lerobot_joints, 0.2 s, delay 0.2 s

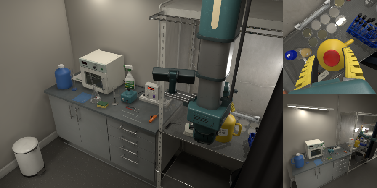R joints 77 45 43 23 -12 -91 31, 33 -630 271, -13 -35 -93, -94 35 0, 72. Torso joints 337. Base. Camera -304 1067 1369, 47 -72 -51, -84 -54 -1
{"j1.pos": 77.2, "j2.pos": 44.5, "j3.pos": 42.5, "j4.pos": 22.8, "j5.pos": -11.8, "j6.pos": -90.9, "j7.pos": 31.3, "grip.pos": 79, "t1.pos": 336.7, "forward.pos": 0.0, "left.pos": 0.0, "turn_left.pos": 0.0}

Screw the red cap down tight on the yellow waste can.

{"j1.pos": 77.4, "j2.pos": 27.8, "j3.pos": 57.8, "j4.pos": 33.9, "j5.pos": -9.6, "j6.pos": -98.2, "j7.pos": 23.2, "grip.pos": 100, "t1.pos": 337.4, "forward.pos": 0.0, "left.pos": 0.0, "turn_left.pos": 0.0}
